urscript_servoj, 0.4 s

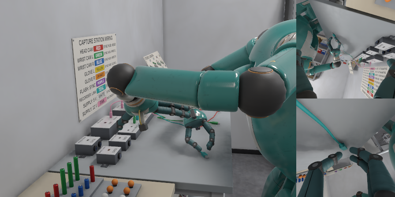R joints 62 38 -69 108 -85 52 61, 284 78 835, -34 66 -67, -94 -21 27, 17, tips 0 -17 144, 12 17 146, -12 18 146. L joints 43 81 -28 92 -48 85 28, 411 301 994, -13 -73 -67, 97 6 -25, 126, tips 0 101 126, 12 -102 129, -12 -102 128. Torso joints 473. Base. Camera 209 1140 1275, 24 -94 -24, -97 -24 -3
servoj([1.0755, 0.6596, -1.2114, 1.8869, -1.4883, 0.9037, 1.0590]) # right
rq_move(220) # right
set_thumb([0.000, -0.017, 0.144]) # right
set_index([0.012, 0.017, 0.146]) # right
set_middle([-0.012, 0.018, 0.146]) # right
servoj([0.7534, 1.4175, -0.4943, 1.6097, -0.8349, 1.4847, 0.4814]) # left
rq_move(0) # left
set_thumb([0.000, 0.101, 0.126]) # left
set_index([0.012, -0.102, 0.129]) # left
set_middle([-0.012, -0.102, 0.128]) # left
set_torso([0.473])
set_base([0.000, 0.000, 0.0000])

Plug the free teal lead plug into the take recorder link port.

servoj([1.0535, 0.6335, -1.2255, 1.8343, -1.4811, 0.9046, 0.9984]) # right
rq_move(211) # right
set_thumb([0.000, -0.020, 0.145]) # right
set_index([0.012, 0.019, 0.147]) # right
set_middle([-0.012, 0.019, 0.147]) # right
servoj([0.7538, 1.4171, -0.4945, 1.6082, -0.8348, 1.4854, 0.4806]) # left
set_thumb([0.000, 0.103, 0.125]) # left
